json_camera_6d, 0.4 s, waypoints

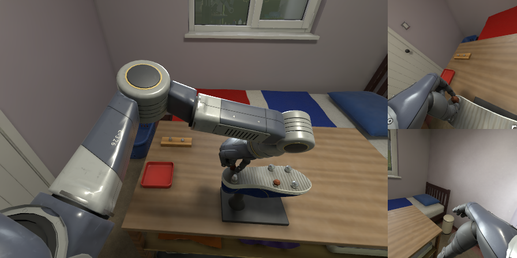R 564 215 149, 15 23 96, 87 -49 -2, 96, tips 15 -12 123, 21 106 124, 4 106 125, -13 107 122, -28 104 102. L 120 113 560, 0 77 63, 77 41 -49, 8, tips 15 -31 124, 16 -61 125, 7 -45 63, -10 -42 56, -22 -42 51. Base. Head 22 39. Camera 636, 0 -77 -63
{"right": {"position": [0.564, 0.215, 0.149], "rotation": [-0.469, -0.838, 0.279, 0.870, -0.493, -0.019], "gripper": 0.096, "thumb": [0.015, -0.012, 0.123], "index": [0.021, 0.106, 0.124], "middle": [0.004, 0.106, 0.125], "ring": [-0.013, 0.107, 0.122], "little": [-0.028, 0.104, 0.102]}, "left": {"position": [0.120, 0.113, 0.560], "rotation": [0.641, -0.484, 0.596, 0.767, 0.408, -0.494], "gripper": 0.008, "thumb": [0.015, -0.031, 0.124], "index": [0.016, -0.061, 0.125], "middle": [0.007, -0.045, 0.063], "ring": [-0.010, -0.042, 0.056], "little": [-0.022, -0.042, 0.051]}, "base": [0.000, 0.000, 0.000], "head": [0.378, 0.683]}

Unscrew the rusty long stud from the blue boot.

{"right": {"position": [0.565, 0.216, 0.149], "rotation": [-0.469, -0.838, 0.279, 0.869, -0.494, -0.019], "gripper": 0.096, "thumb": [0.015, -0.012, 0.123], "index": [0.021, 0.106, 0.124], "middle": [0.004, 0.106, 0.125], "ring": [-0.013, 0.107, 0.122], "little": [-0.028, 0.104, 0.102]}, "left": {"position": [0.120, 0.113, 0.560], "rotation": [0.988, -0.100, 0.119, 0.155, 0.624, -0.766], "gripper": 0.013, "thumb": [0.015, -0.026, 0.124], "index": [0.015, -0.066, 0.125], "middle": [0.007, -0.041, 0.069], "ring": [-0.010, -0.040, 0.063], "little": [-0.021, -0.039, 0.057]}, "base": [0.000, 0.000, 0.000], "head": [0.378, 0.683]}
